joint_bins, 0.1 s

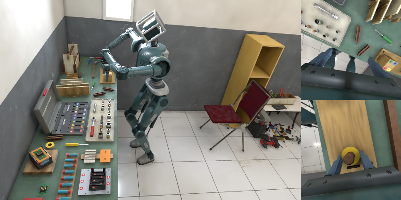R joints 30 98 -70 91 -57 53 -102, 290 -520 32, 7 34 -94, 98 -20 0, 51. L joints 89 8 -83 91 89 -97 83, 414 -41 214, 0 0 -100, 0 -100 0, 110. Torso joints 416. Base. Camera 784 1627 1143, -37 -75 -56, -92 37 11

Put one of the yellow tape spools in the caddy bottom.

128 128 128 128 128 128 128 142 128 128 128 128 128 128 128 255 128 128 128 128
